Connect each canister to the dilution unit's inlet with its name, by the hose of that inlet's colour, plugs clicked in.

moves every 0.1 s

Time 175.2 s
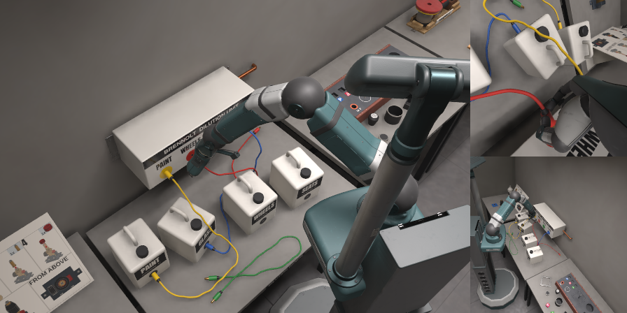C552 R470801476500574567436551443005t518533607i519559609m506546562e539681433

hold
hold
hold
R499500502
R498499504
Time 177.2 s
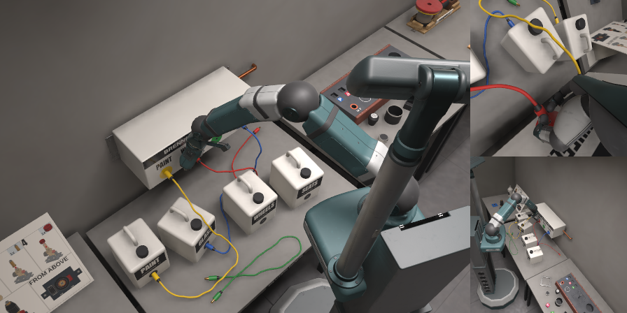C552 R464799482505576565437553443000t521537605i520550602m506546562e536686436

Ri504481488
R499505503t499516491i502490496
R504505498t499513493i502492497m500500501
R507506496t499512494i502491496m500499502
Rt500513493i502489495
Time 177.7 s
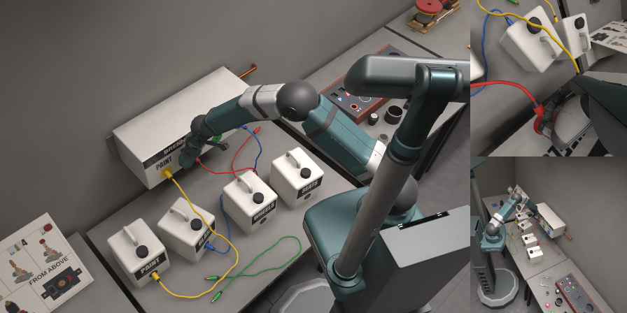C552 R464800481505576565437553443000t519541603i520550604m506545563e536686436

R504504500t501514492i503488494
Rt498501503i499501504m500499511
hold
Rt498487503i497516503
R501502503t499485503i498514502m500500502
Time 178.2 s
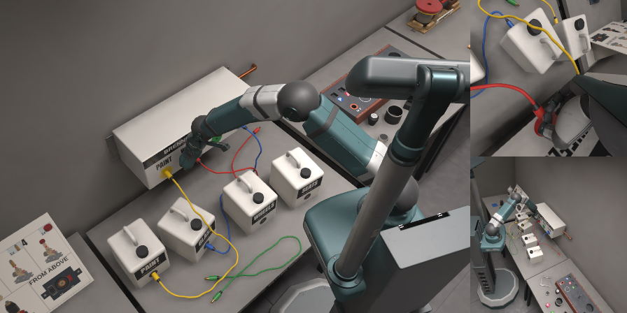C552 R465800481505576564437553443000t517536606i518558607m506543574e537685435

R500501503t499483502i498514501m500500501
Rt500493500i499505500
R500499498t500500499i500501500
Rt500504499
R501501500
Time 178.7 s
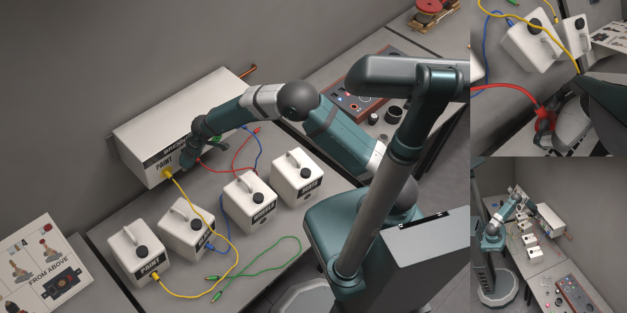C552 R464800481505576564437553443012t517527607i517566608m506543574e537685435

R504503499
R505503498
hold
hold
R500501500
hold
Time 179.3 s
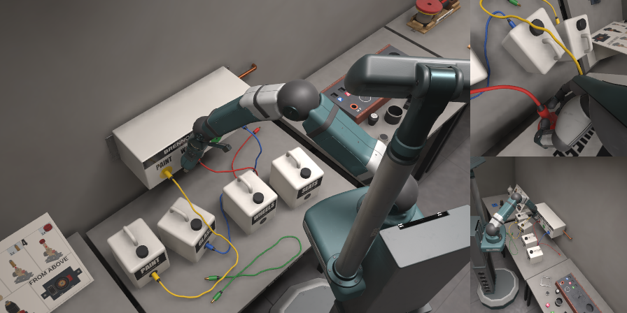C552 R466801481505576564437553443011t517528606i517566608m506543574e537685435

hold
R504501499
R507503498t501503500i501495500
R506502499
Ri500495500
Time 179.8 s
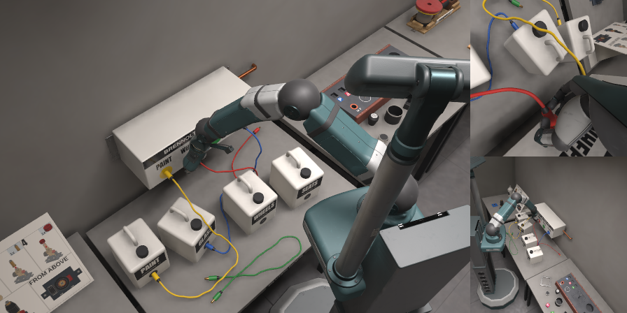C552 R467802480505576565437553443009t517530607i518564608m506543574e537684435

Rt500503500i500495500
Ri500500499
R500500500i500501500
Rt501506496i502492496m500500498
Rt501514492i503483491m500500497
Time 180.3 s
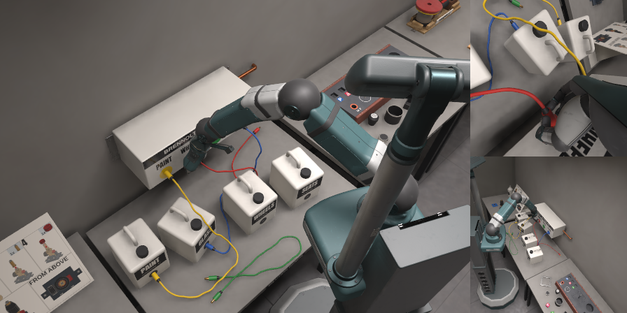C552 R468802480505576565437553443004t518533606i518561608m506543574e537684435

Rt502520488i504478486m500500497
R500500499t502520488m500500497
Rt502522487i503478485m500500497
Rt503522486m500500497
Rm500500497
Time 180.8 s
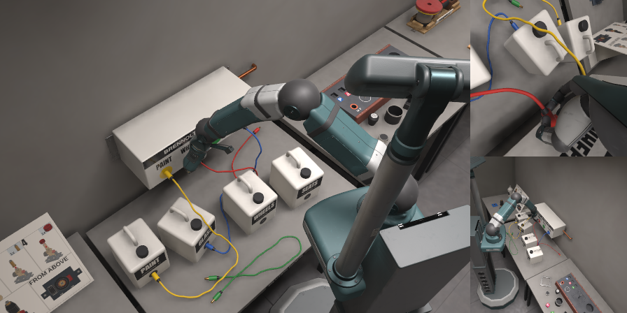C552 R467802480505576564437553443003t518533607i519559609m506543569e537684435

R500500500500500501500m500500497
R499499500502500504500
R497498501504499506500m500500497
R490497509
R484498517
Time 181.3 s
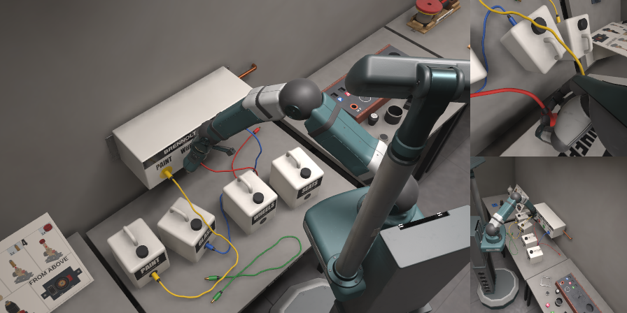C552 R466802481501574567435551444003t520534606i519560609m506543565e537684435

R485498515501500501500m500501498
R490498511
R498500503
R503499498
R504499497500501501500
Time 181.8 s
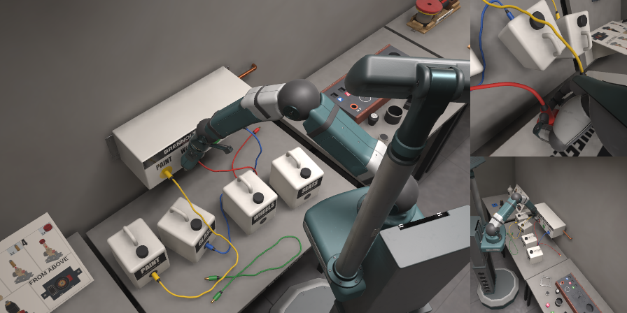C552 R464801482500574568435551444003t523534606i519560609m506544563e537685436

hold
R502499498
hold
R501499500
hold
hold
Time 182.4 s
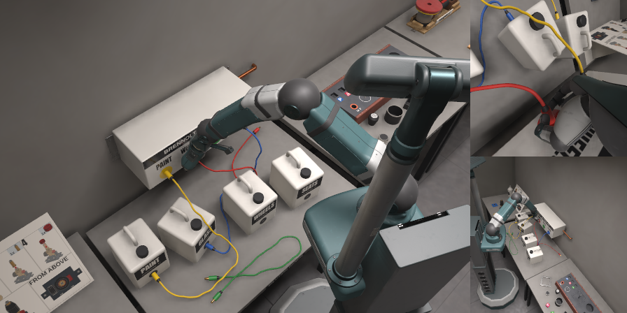C552 R465801482500574567435551444003t521534606i518560609m506544563e537684436

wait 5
Rt501520488i505478484m500501500
Rt500510495i502488494
R501499499t500499500i501500500m500499500
Rt500497500i500502500m500499500
R501500499t500495501i499505499
